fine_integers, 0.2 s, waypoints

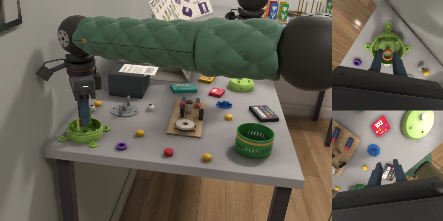R 575 -150 118, 0 0 -100, -74 -67 0, 28. L 1017 64 49, 0 0 -100, 31 -95 0, 24. Camera 862 858 474, -6 -89 -45, -100 4 4
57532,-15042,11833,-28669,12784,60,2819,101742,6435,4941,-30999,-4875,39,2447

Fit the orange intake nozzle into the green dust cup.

57531,-15039,11835,-28666,12784,60,2819,101741,6482,3465,-31007,-4882,26,87
